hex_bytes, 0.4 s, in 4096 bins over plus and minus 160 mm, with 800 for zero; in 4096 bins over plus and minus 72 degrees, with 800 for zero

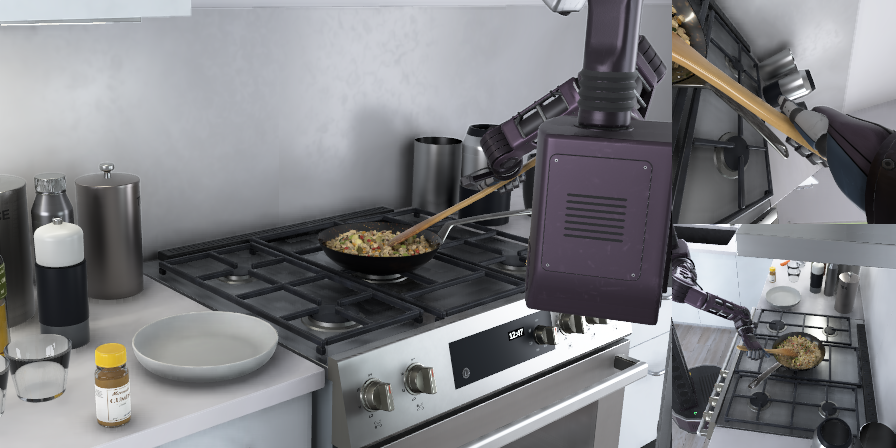R 353 424 1726, 38 89 26, -6 -26 96, 0, tips 55 81 67, 19 39 58, 4 40 55, -10 38 52, -25 40 48. Camera 580, 0 26 96, 100 -2 0

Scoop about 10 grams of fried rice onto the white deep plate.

9517F886280281880BFFF800800800800800800800800800800800800800800800
